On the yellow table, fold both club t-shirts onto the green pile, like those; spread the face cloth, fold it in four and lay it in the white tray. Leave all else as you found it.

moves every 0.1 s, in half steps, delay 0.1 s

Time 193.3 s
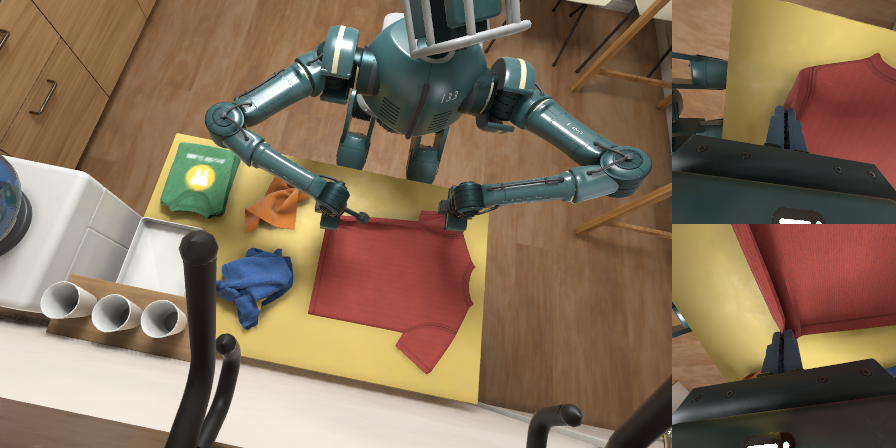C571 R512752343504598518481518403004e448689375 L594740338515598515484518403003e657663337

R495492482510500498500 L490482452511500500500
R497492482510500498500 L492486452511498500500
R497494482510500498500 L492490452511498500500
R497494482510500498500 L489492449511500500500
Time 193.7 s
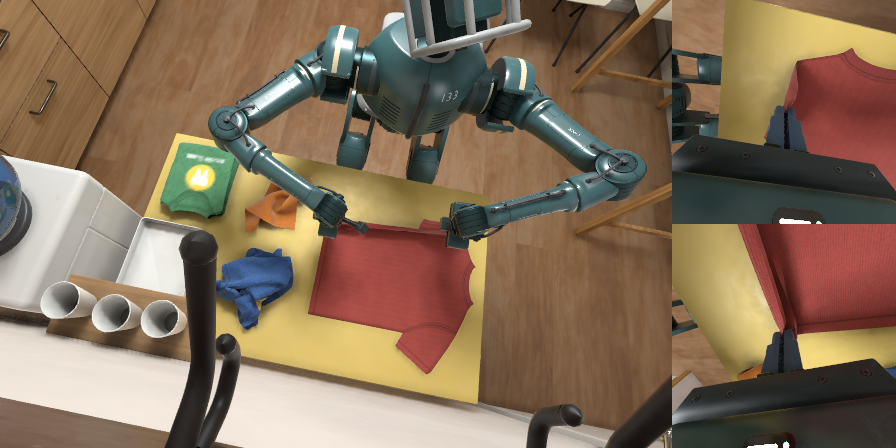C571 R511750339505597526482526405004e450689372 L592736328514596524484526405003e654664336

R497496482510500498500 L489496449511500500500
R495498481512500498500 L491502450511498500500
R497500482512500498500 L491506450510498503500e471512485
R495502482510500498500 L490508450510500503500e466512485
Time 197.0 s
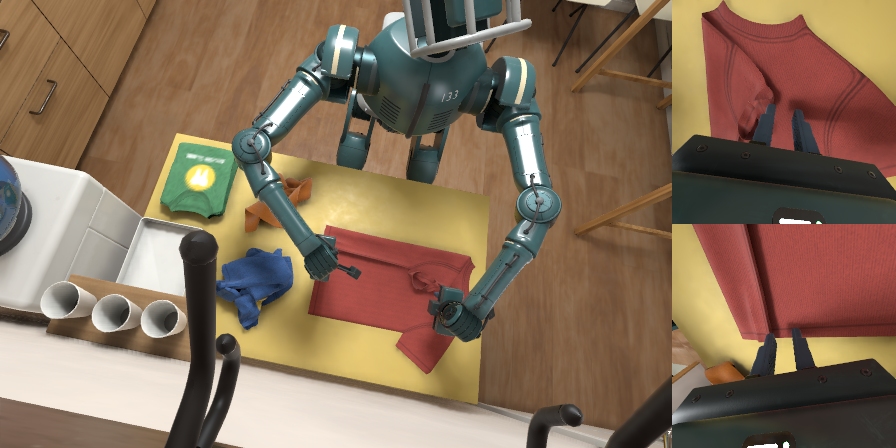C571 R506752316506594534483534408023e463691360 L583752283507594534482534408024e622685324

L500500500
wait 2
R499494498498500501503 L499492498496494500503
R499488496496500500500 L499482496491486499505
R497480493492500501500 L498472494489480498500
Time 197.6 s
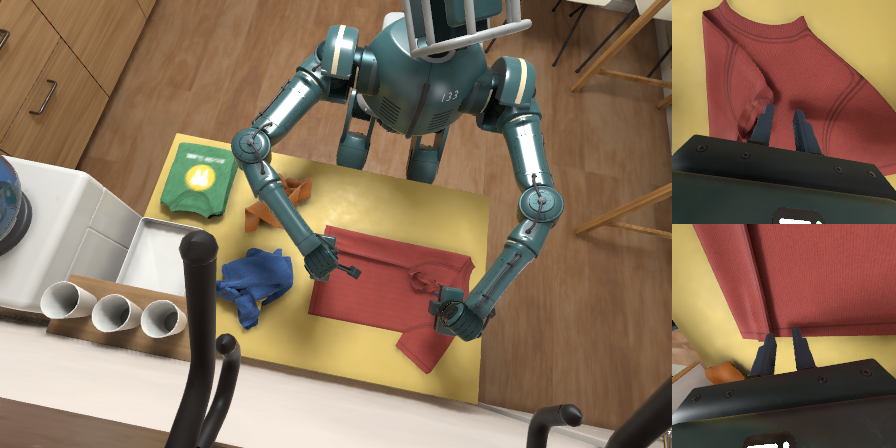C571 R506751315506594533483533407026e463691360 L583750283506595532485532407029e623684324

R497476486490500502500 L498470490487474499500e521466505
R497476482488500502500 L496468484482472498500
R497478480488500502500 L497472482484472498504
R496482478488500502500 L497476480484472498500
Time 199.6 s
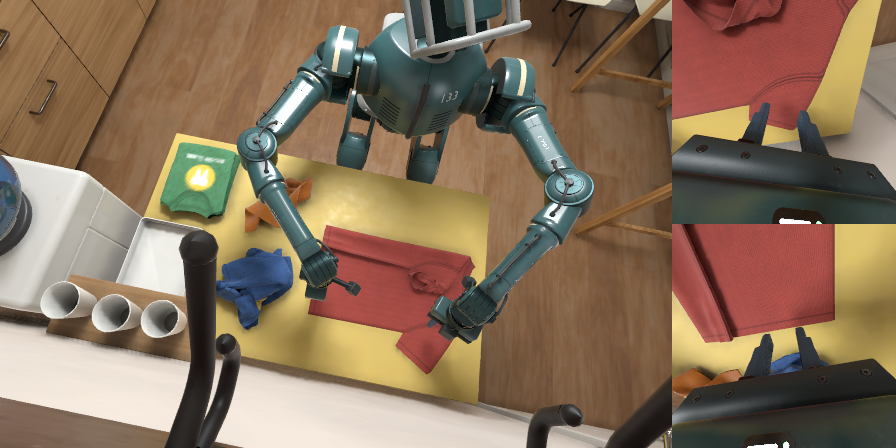C571 R502743294502600507482508402033e467686357 L578740263494598482582494443039e631670327

R496502478496500501500 L496502474490470506500
R498502477496500501500 L496506474490470506500
R497502475496500500500 L494506474489470504500e492514497
R494502474 L493506475489470504500
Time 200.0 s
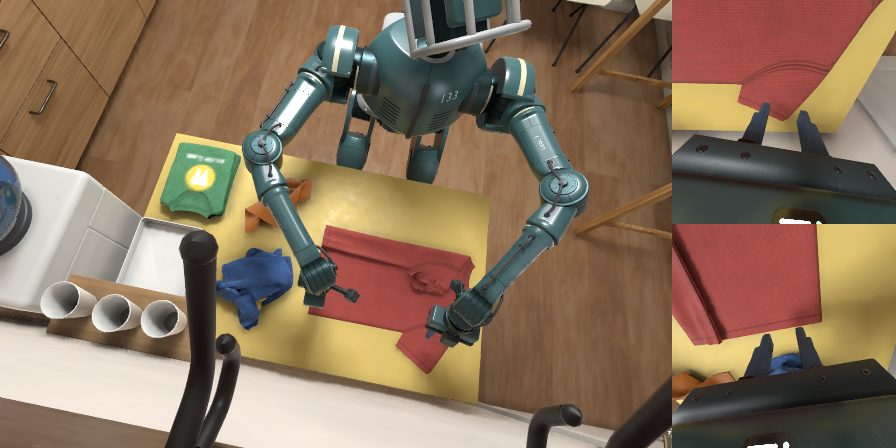C571 R501744290501600505481505402033e470686355 L577741257495596473593495464039e628670327

R495502476496500501500 L494506474490470506503
R495504476 L494506472490470506500
R496504474496500501500 L494508472489470504500
R496504472 L496510472489470504500
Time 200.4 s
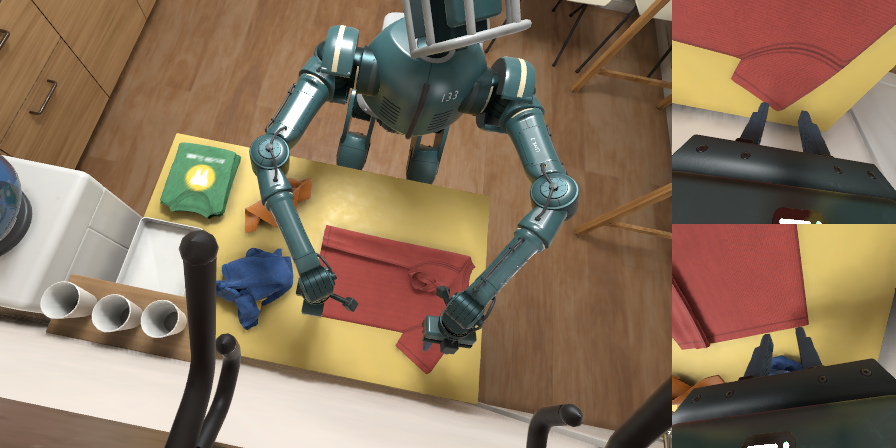C571 R500744284500600503481503402033e474687353 L576742251499594465599497487042e625673326

R496502474496500500500 L496508472490470506500
R497502480 L496506478491476505500
R497502486498500501500 L497506486494486502500e490518497
R497502493 L499502492496492501500e495510498
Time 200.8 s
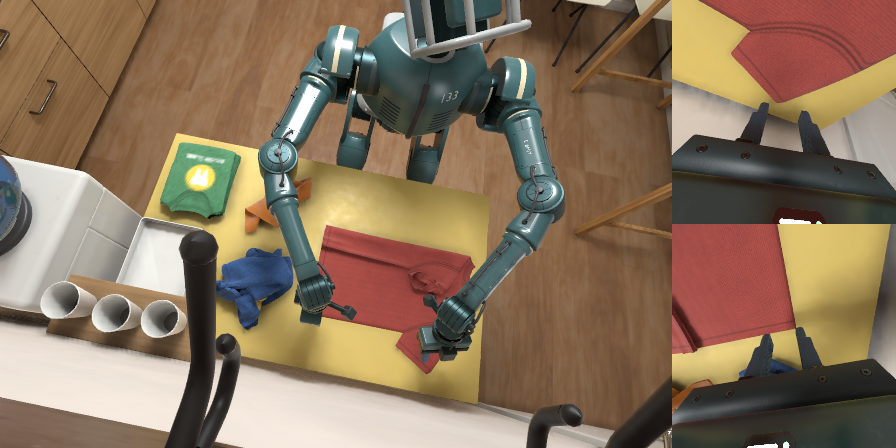C571 R499745279500600500481501402033e480688351 L575744246503591458600500508042e619677325

Le500502500
hold
hold
R500508500 L499508498
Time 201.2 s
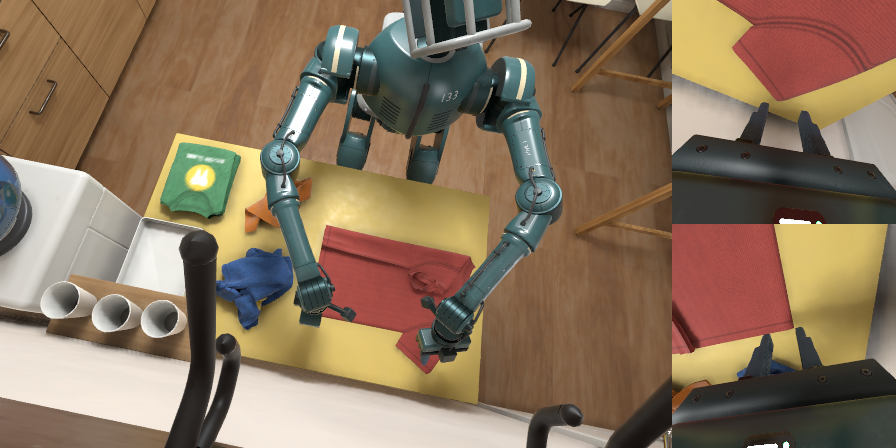C571 R499745278500600500481500402033e480688351 L575744245503591458600501509042e619677325

R499516498500500500497 L497516497
R497526497 L493526494500502500500
R497532497500502500500 L492530490500502500497
R497536499 L492534490
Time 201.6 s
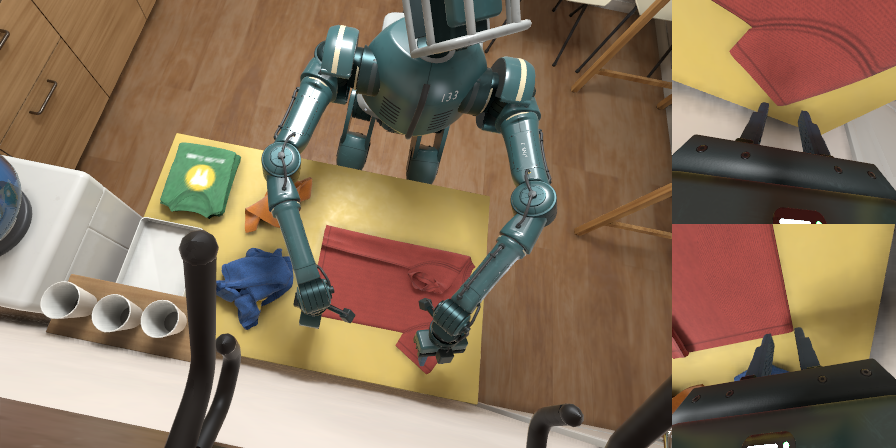C571 R499750278500600500481500402030e481690350 L574749244503591458600500508039e617681325

R499536498500502500496 L491532493
R499528498 L493526494
R497520499 L496520495499502498500
hold
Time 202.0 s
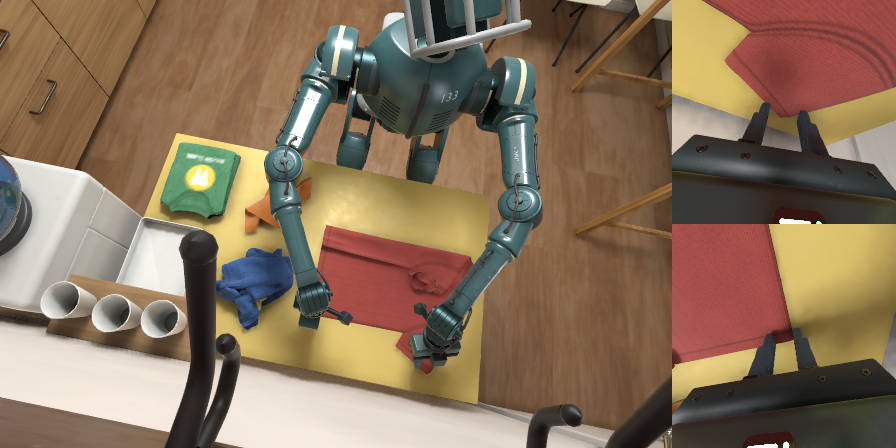C571 R498756278500600501480501402026e482693350 L573755242503591458600500508039e614686325

R500504500 L500502500500500500500
hold
hold
L500502500
R502502499 L500504500
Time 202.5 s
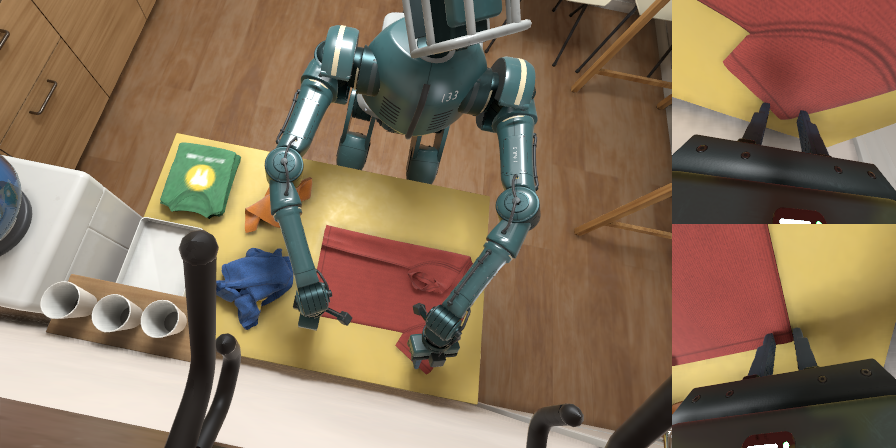C571 R498757278500600500480500402026e482694350 L572756242503591458600500508039e613687325

hold
R500502500
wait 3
R500502500
R500504500
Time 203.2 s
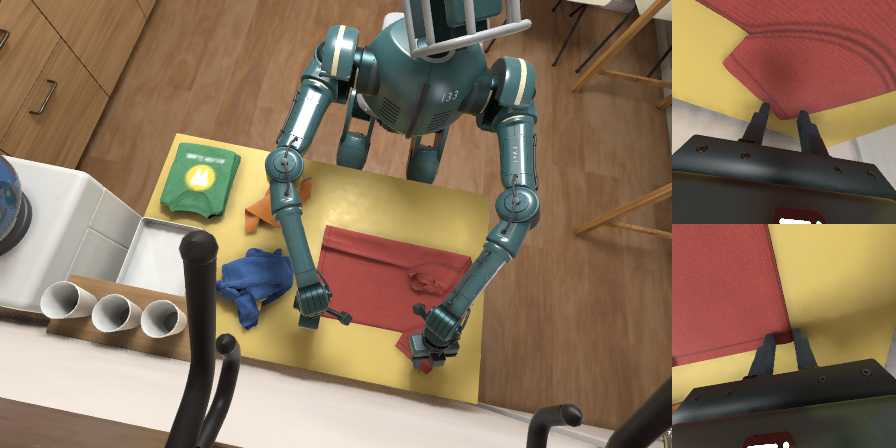C571 R498757278500600500480500402026e482694350 L572756242503591458600500508039e613687325

R500504500
hold
hold
L500504500
L500506500
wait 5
R501502502500500500495 L500506500500500500493
R501502504500500500490 L500506500500500500490
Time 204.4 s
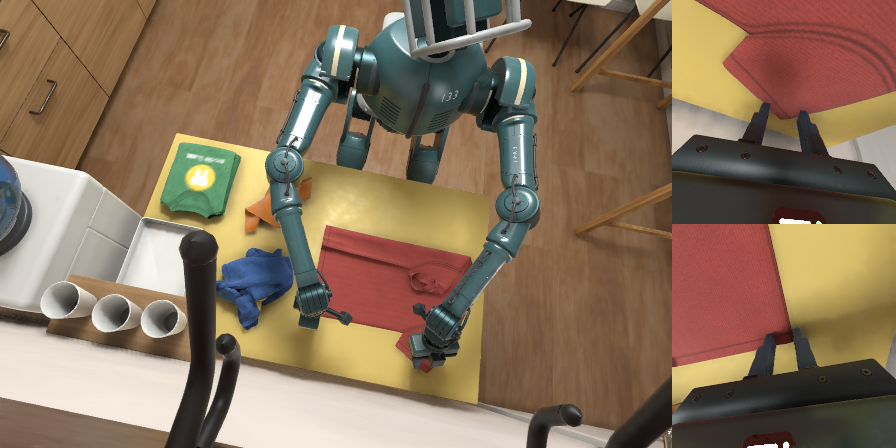C571 R498758278500600500480500402026e482694350 L572756242503591458600500508039e613687325

R500502504 L500506500502500499490
R499504503498500501495 L502506499502500499490
R500504504 L500506500500500500490
R500504504500500500497 L500506500500500500490
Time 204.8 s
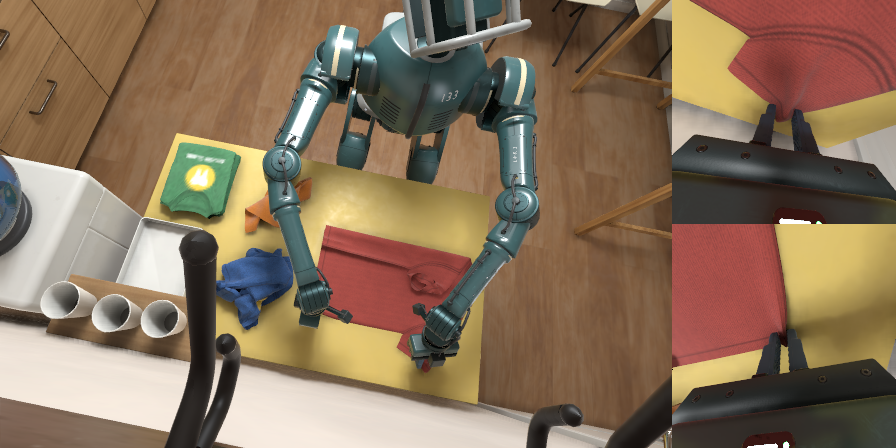C571 R499758279500600500480500402011e480694351 L572756242503591458600500508019e613687325

R501504504
R501504504502500499495 L502506499502500499495
R501504504 L502506499502500499495
R501504504500500500500
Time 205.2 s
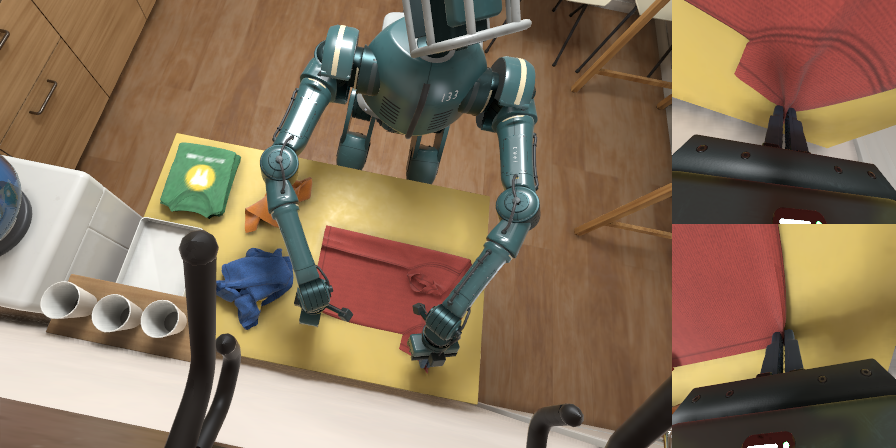C571 R499758280500600500480500402004e479694351 L572756242503591458600500508003e613687325

R501504504
hold
R498504501 L500506500500500500490
hold
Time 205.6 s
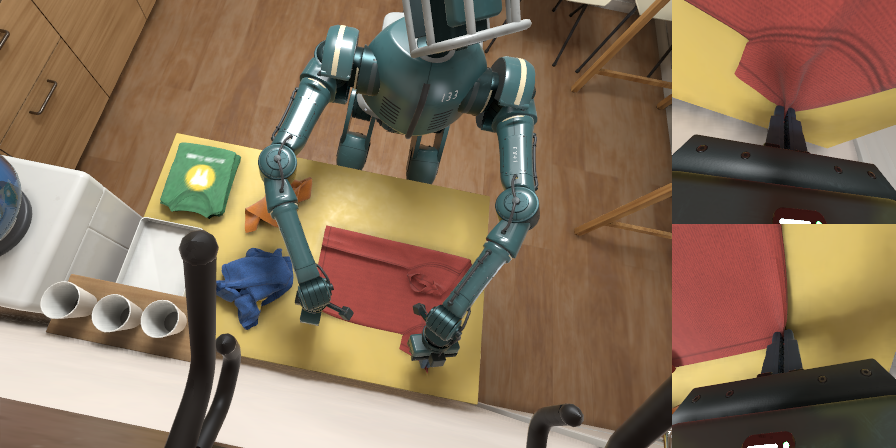C571 R499758280500600500480500402004e478694352 L572756242503591458600500508003e613687325

hold
R498500501498500501500 L500492500497502499500
R499494503494500500500 L501480502495504498500
R500486504490500502500 L503462507491506499500
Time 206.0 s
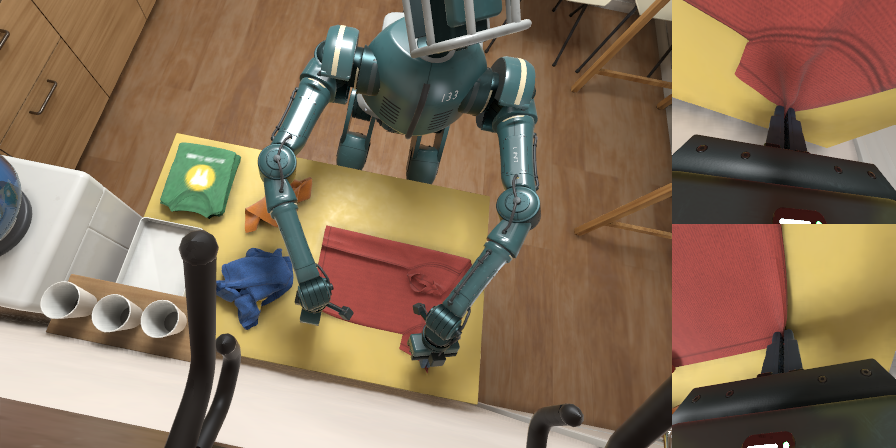C571 R499758280500600499480499402004e477694352 L572755243503590457600500507003e614686325

R500480506488500502500 L503450514489508500500
R503478507488500502500e469478519 L504448522490510502500
R502482510488500502500 L504452528492510501500
R503484514488500502500 L507458534491508499500
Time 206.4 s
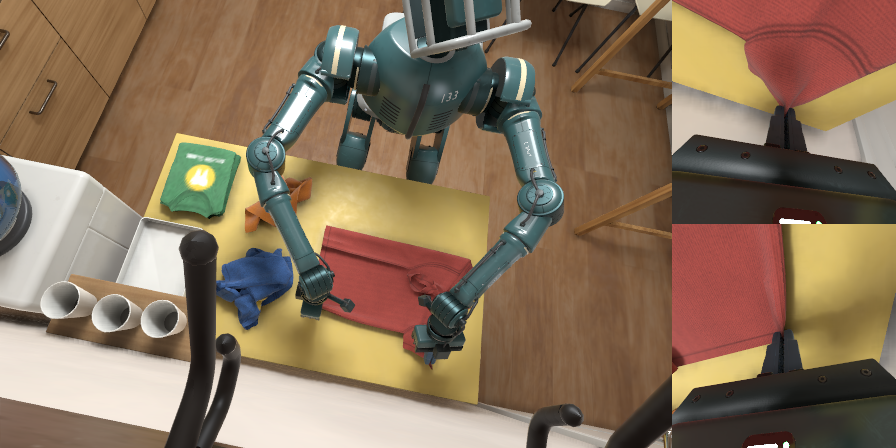C571 R499754282498599489480489403004e469690356 L573745246500586450600500500003e625674326

R504484516488500502500 L507462540491508499500
R505486518488500502500 L508468544492508501500e552472512
R505488518488500502500 L508472544492506501500e556488511
R503490518490500502500 L509476546492506501500e550486513
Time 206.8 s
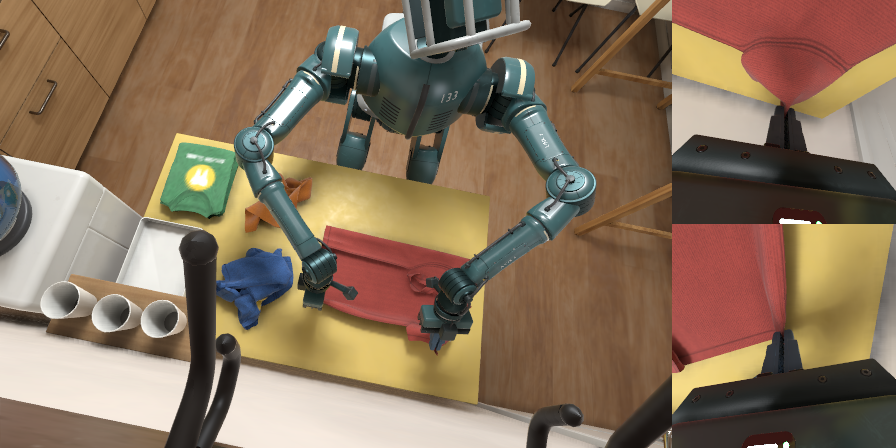C571 R500750285496598480481479404004e463687360 L575737255497583444600500495003e636667329

R503490520490500502500 L508476548492508501500e542478516
R503492520490500502500 L510482550492508501500e539478517
R503494520490500502500 L510488550492506501500e537480518
R503496520490500502500 L509492550492506501500e534486517
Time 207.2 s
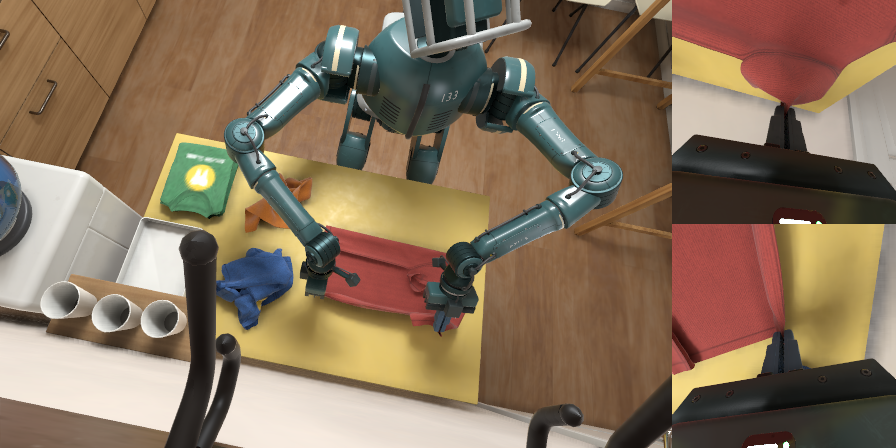C571 R501748289495596473481472406004e459686363 L577732265494579439599500490003e643664331

R505496519490500502500 L509496552492508501500e532490516
R504498522490500502500 L509500552492508501500
R504500522488500502500 L509502552492508501500
R503502520488500502500 L511506551493506503500
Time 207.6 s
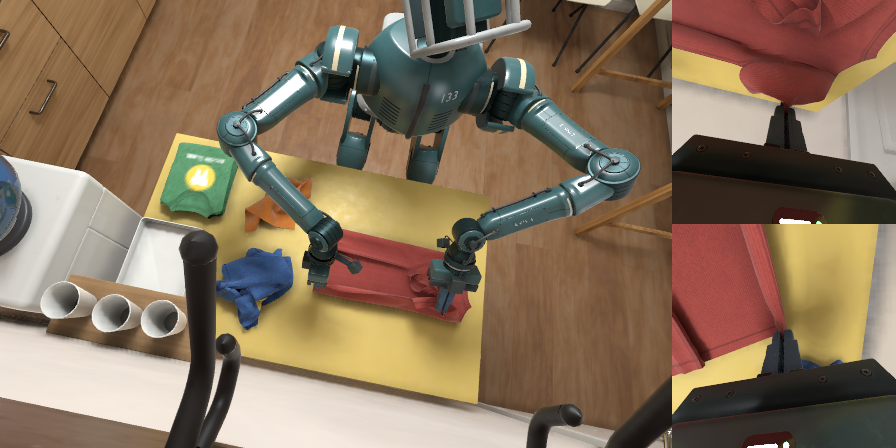C571 R502748294493594465481465408004e455685367 L579731276490575434599500485003e650661335

R505502519491500504500 L511512551493506503500
R505504519491500504500 L510518550492508501500
R503506520488500502500 L508524548492508501500e529534502
R503510518488500502500 L508528544492508501500
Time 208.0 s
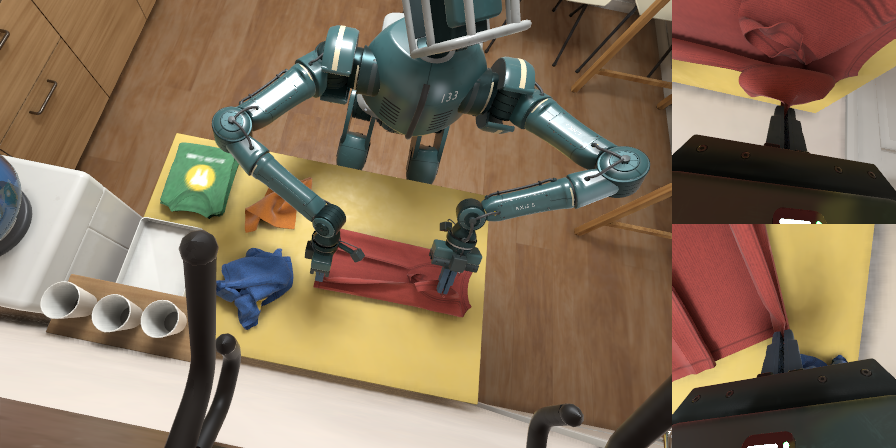C571 R503748298491590458482457412004e452686370 L581733288485570430598500479003e657663337

R504512516488500502500 L507530540490508502500
R503512514486500503500 L507536536491508504500
R503514514486500503500 L506540532491510504500e517550500
R502516510486500503500 L506546526491510504500e520564501
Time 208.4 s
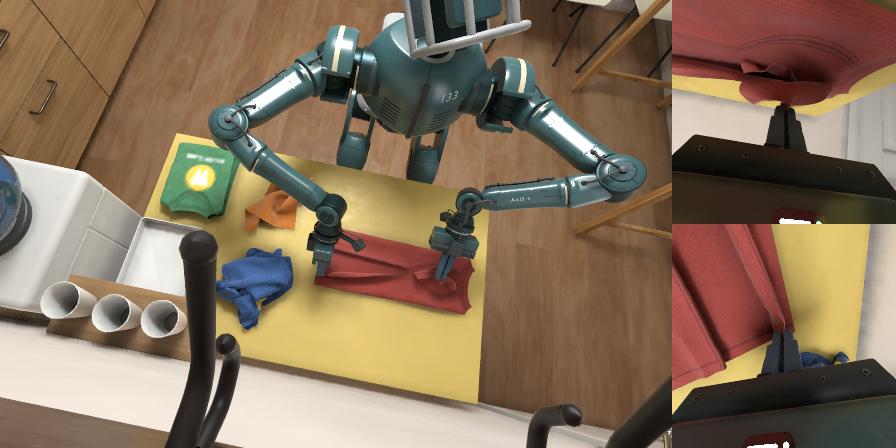C571 R503751302489585448483447417003e449688373 L583741298479564426596500473003e662675337

R500516506488500502500 L505548519491508504500e520568503
R501514504490500502500 L502540512491508504500e517560506
R503510503492500501500 L500528504493506503500e510540505
R501506502 L499514503e505520502
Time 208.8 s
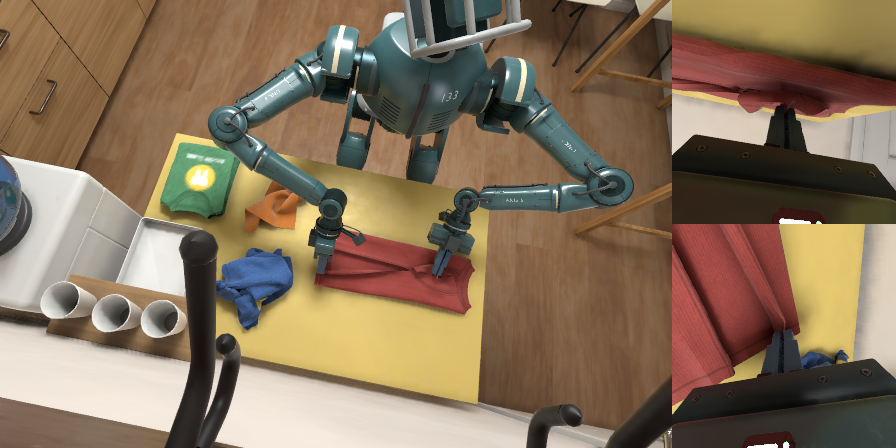C571 R504754304488580441484440421003e449690374 L583750301474559423595500468003e666685338

hold
hold
L502502499
hold
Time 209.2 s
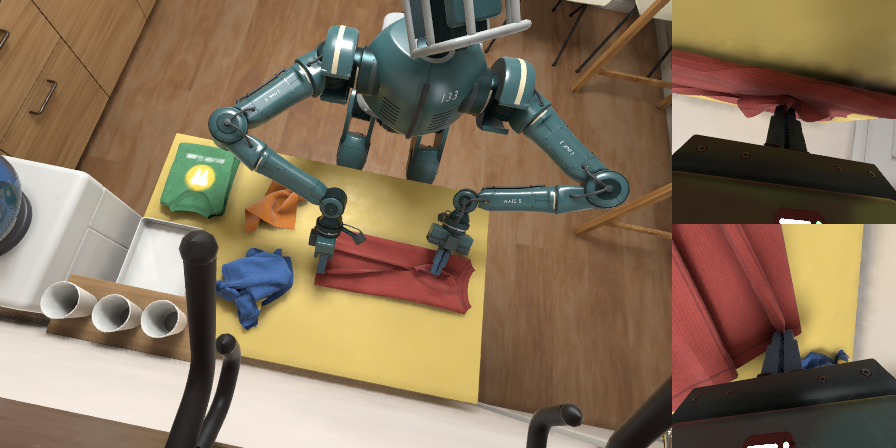C571 R504754304488579440484439422003e449691374 L583751301472557423594500467003e666688338

hold
hold
R500500500504500499510 L500500500500500500510
R501498502507500497508 L500500500500500500512
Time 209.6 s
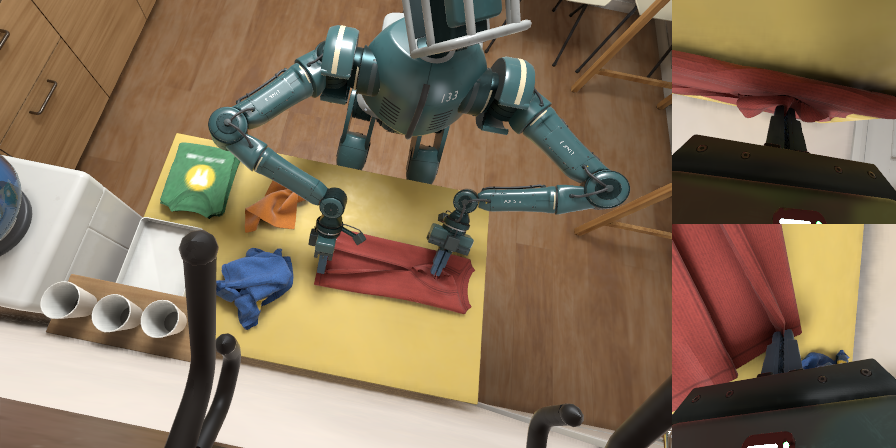C571 R504754304488579441484439422005e449691374 L583752301472557423594500467003e666688338

R501498502510500498500
R501498502510500498507 L498500501500500500509
R501500502510500498500
R500500504512500498505 L500498500502500499504
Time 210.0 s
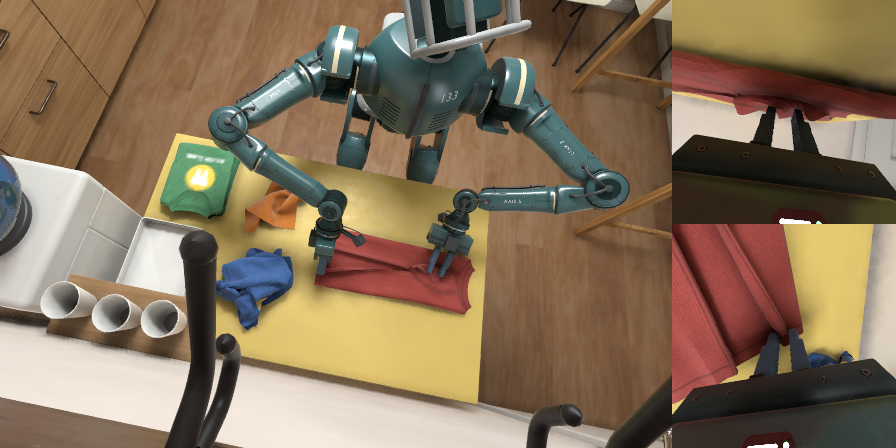C571 R504754304489584446483445418018e449690373 L583752301473557423594500467023e666688338

R500498506516500496500 L501496502504500499500
R502498510520500497500 L502492506506498498500
R503500520524500495500 L503484514509496496500
R506500528526500494500e507484495 L504476522511494496503
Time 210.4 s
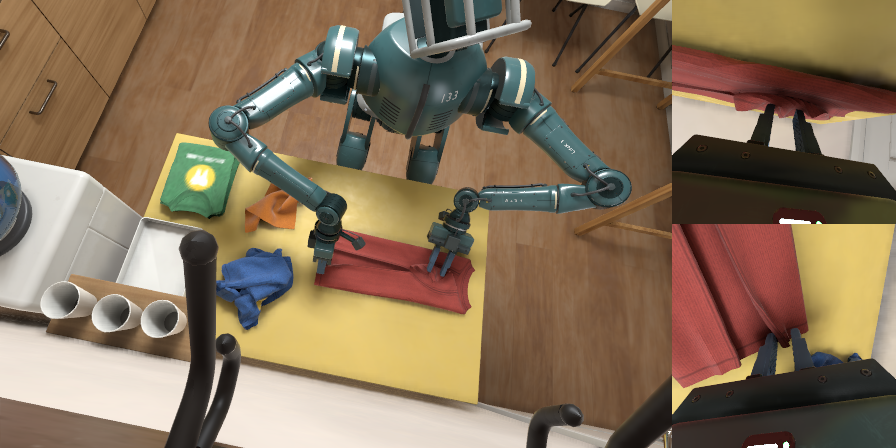C571 R504754307492591460482460410021e450688372 L584750303475561425595500468027e666685338

R507500529524500495500 L505472524511494496500
R506498528522500496500 L505474524509496496500
R503500518 L503484514506498498500
R500500506504500499500
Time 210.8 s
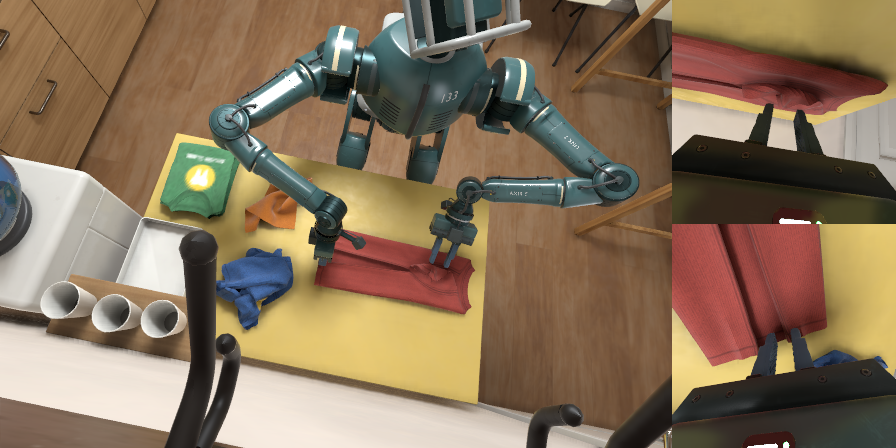C571 R506753313495596474481474405021e451686372 L585744308479567429596500471030e667681339

hold
R499500498
R500498500500500500503
R500494504499494503500 L495496498504500499500
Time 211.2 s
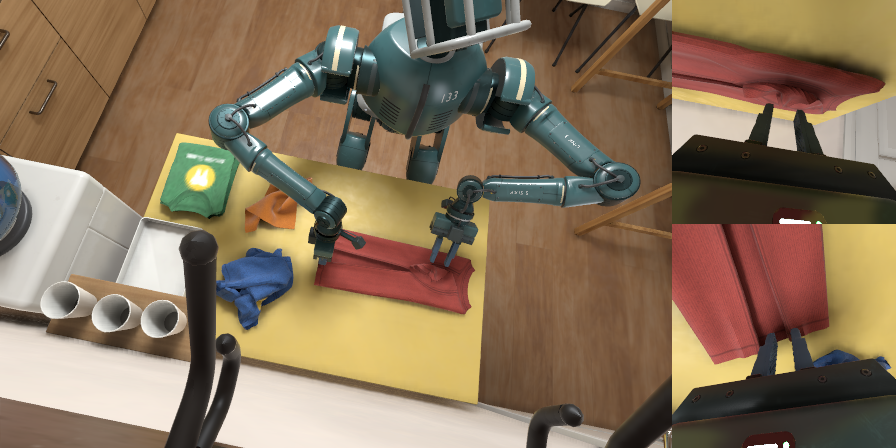C571 R506754313495597475481474405021e450686372 L585744307479567429596500471030e666681339

R500488511500488504500 L488492496507498497500
R500482517498480507500 L479486495512496498500
R502476521499474509503 L474482495516496496500e471468485
R502474523500470511500 L472480494518496495500e469466486
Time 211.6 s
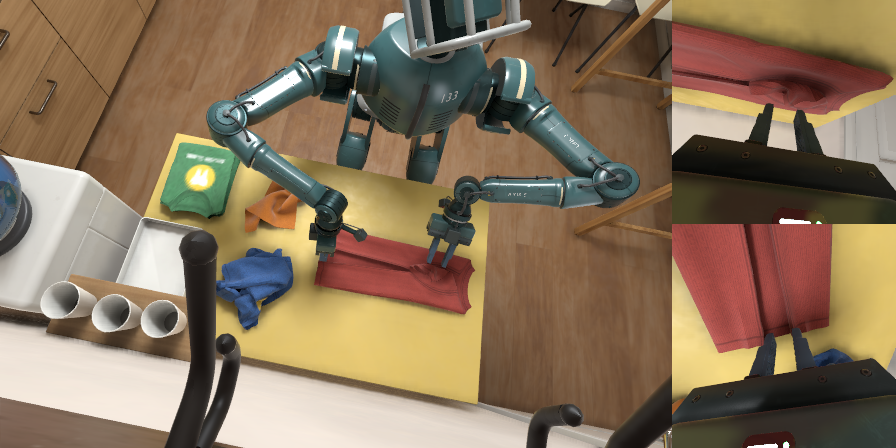C571 R506750315494596473493473404027e449685373 L581742307481572433596500473030e663679337

R500472523498470511500 L472482494518496495503e465472488
R500474522497472510500 L474482495516496496500
R502472521499472509504 L474480495516498496500
R502474523499472509500 L473480496518498495500
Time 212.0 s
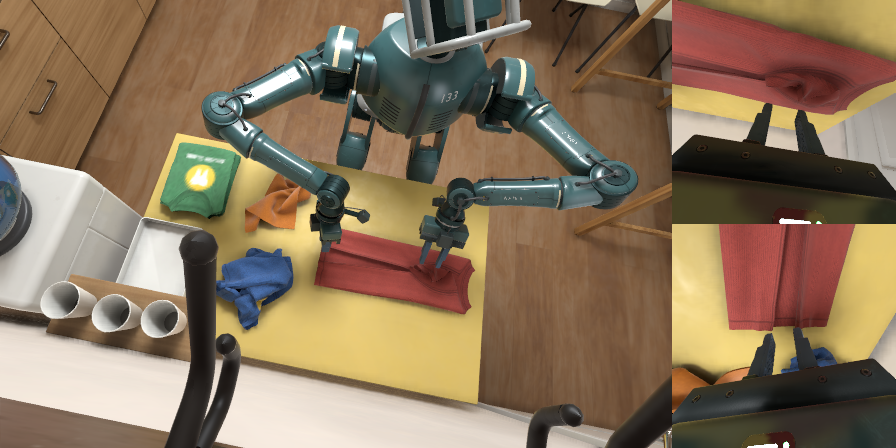C571 R506744320493595470517472406030e447681376 L575738305485581443597501476033e656672334

R502474523499472509500 L473482496518496495500
R500474523500472511500 L473482496516496496500
R502474523500472511503 L474482495516496496500
R503478518498478507500 L479484495514496497500
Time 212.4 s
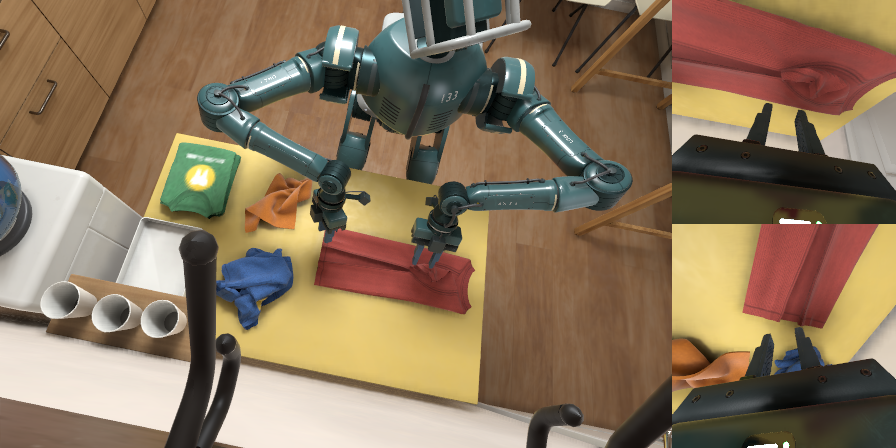C571 R506738326493594468539473412034e446678379 L569734304489588454598500479033e649669332

R500486511498484505500 L486488497509498496500
R500492506 L493494498
R501498502
hold
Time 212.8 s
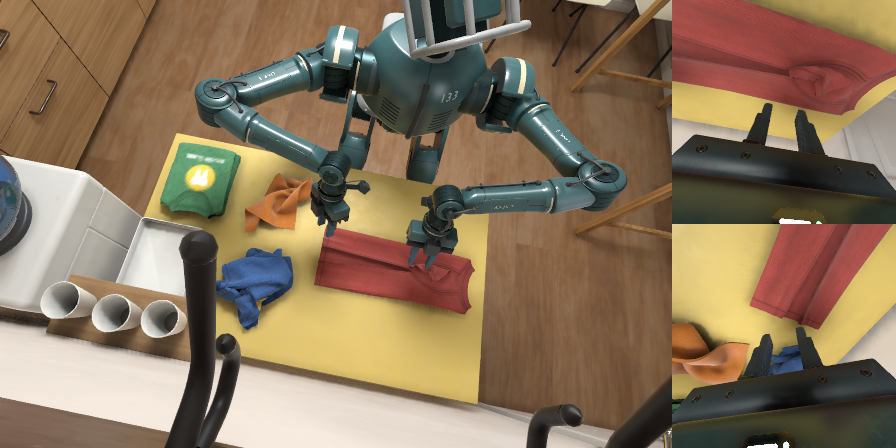C571 R506735328493594466549473417034e444677382 L567732304492591459598500480033e645667331

hold
R500500500499506498500 L495500498499508498500
R498500501498514494500 L490500497500516494500
R499500503496520491500 L486500497498524490500
R499500503496524489500 L481500495498530488500e481492496
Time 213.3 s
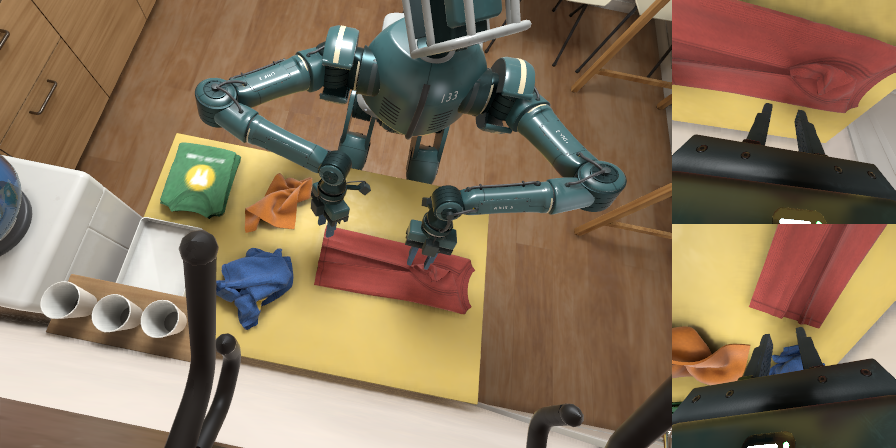C571 R506736328493594466542471414034e444677382 L565732304491591459596497472033e643667331

R499500503496526489500 L480502493499532487500e480492497
R499500503496526489500 L481500495499532487500
R499500503496528489500e496500506 L481500495499532487500
R499500503496528489500 L479500495497532486500
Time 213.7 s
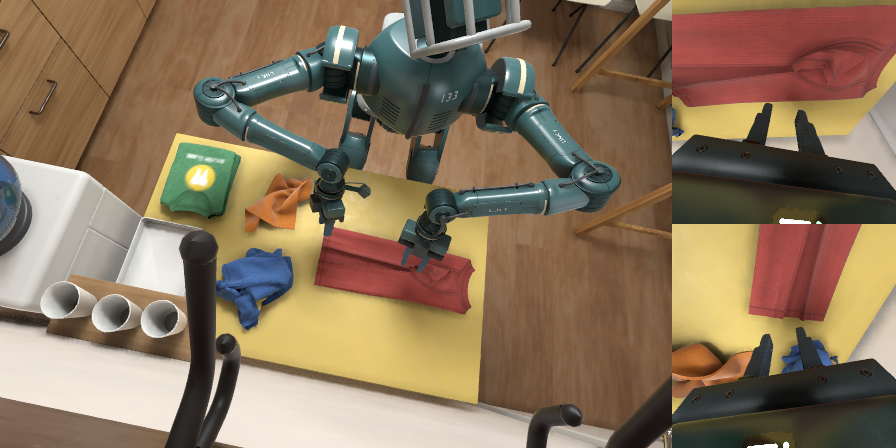C571 R506736329494593464524466409034e443678383 L562732302490591460587488452033e640666330

R499502503496526489500 L479502495497532486500
R499502503494526490500 L481502496499532485500
R501500502494526490500 L481500495499532487500
R501500502496526489500 L479500495499532487500
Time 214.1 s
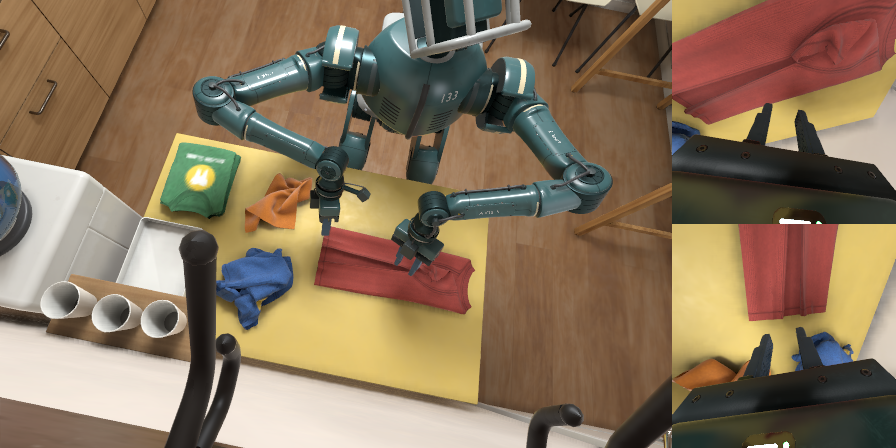C571 R506736329494592461499461408034e442679384 L557732301491592462569478431033e635666329

R498500501495528487500 L479500495499532487500
R499502503495528487500 L480500497497534486500
R501502502496526489500 L480500497498532488500e478494500
R500500500496526489500 L479502495499532487500
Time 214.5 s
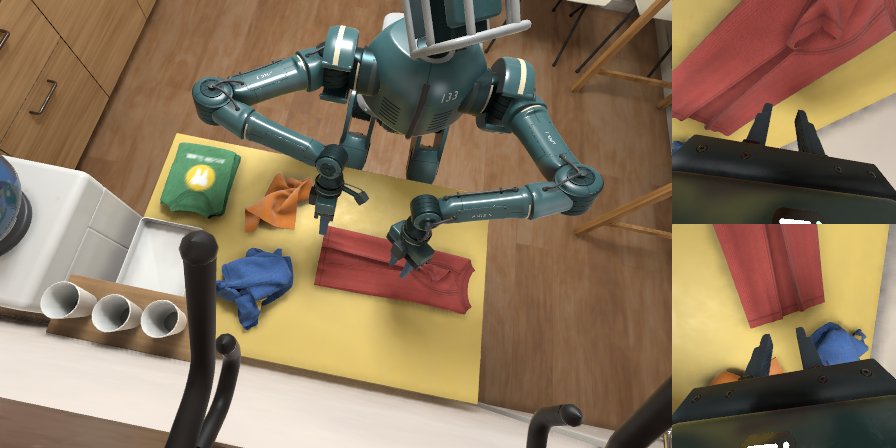C571 R506736330495591459476459412034e442680385 L552732300490592463546471416033e630666328

R499502503496526489500e499498503 L479502495499532485500
R499502503496528489500 L480502497499534485500
R501500502494528490500 L480500497498532488500
R501502502494526490500 L480500497498532488500
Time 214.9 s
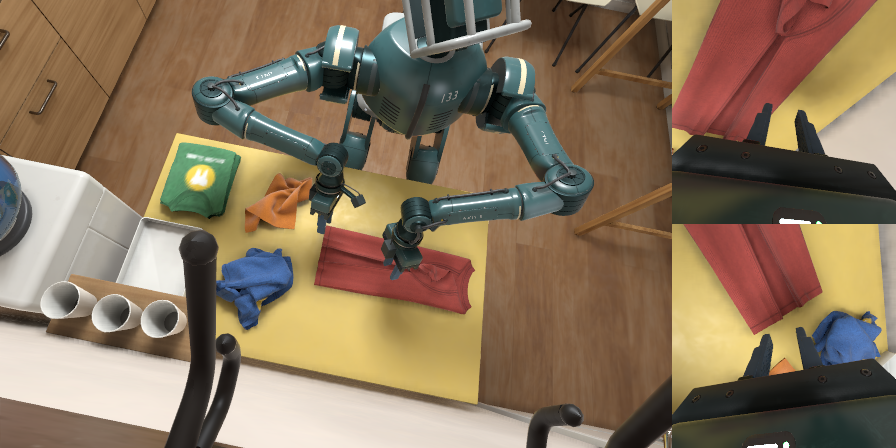C571 R506736330493590457455459421034e442681385 L547733299491593465520467408033e625666328

R500502500496526489500 L480500497499532487500
R500502500496528489500 L478502498499532485500
R500502500496526489500 L477502496497532486500
R501502502496524489500 L480502497498530488500
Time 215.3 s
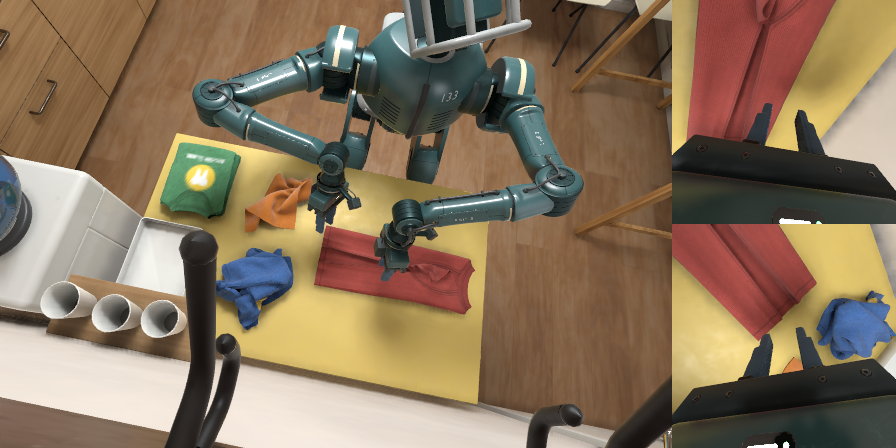C571 R506737330492589455438460432034e442682385 L543733299492594466497466406033e621667327

R500500500497516493500 L489500498500518494500
R500500500 L496500500
hold
L500500500500500500500
